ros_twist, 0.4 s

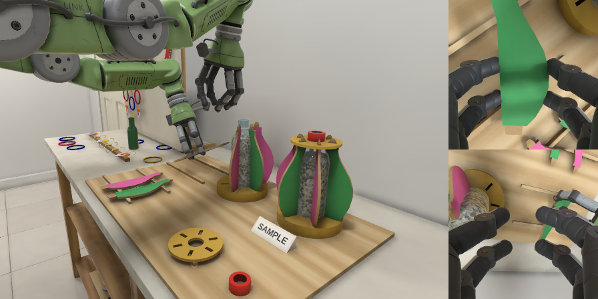R 551 -86 986, -2 22 -98, -10 97 22, 24, tips 18 -20 147, 18 20 146, -18 20 146, -18 -20 146. L 592 38 825, 2 -44 -90, -71 -64 30, 38, tips 18 27 146, 18 -27 146, -18 -27 146, -18 27 146. Base. Camera 35 -583 1066, 71 65 -27, 67 -74 1

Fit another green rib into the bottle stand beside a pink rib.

right_twist: {linear: {x: 0.032, y: 0.106, z: -0.003}, angular: {x: 0.62, y: 0.07, z: -0.15}}
right_gripper: {position: 0.023}
right_thumb: {thumb_x: 0.000, thumb_y: 0.000, thumb_z: 0.000}
right_index: {index_x: 0.000, index_y: 0.000, index_z: 0.000}
right_middle: {middle_x: 0.000, middle_y: 0.000, middle_z: 0.000}
right_ring: {ring_x: 0.000, ring_y: 0.000, ring_z: 0.000}
left_twist: {linear: {x: -0.032, y: -0.019, z: 0.067}, angular: {x: -0.77, y: -0.67, z: -0.83}}
left_gripper: {position: 0.023}
left_thumb: {thumb_x: 0.000, thumb_y: 0.000, thumb_z: 0.000}
left_index: {index_x: 0.000, index_y: 0.000, index_z: 0.000}
left_middle: {middle_x: 0.000, middle_y: 0.000, middle_z: 0.000}
left_ring: {ring_x: 0.000, ring_y: 0.000, ring_z: 0.000}
cmd_vel: {linear: {x: 0.000, y: 0.000}, angular: {z: 0.000}}
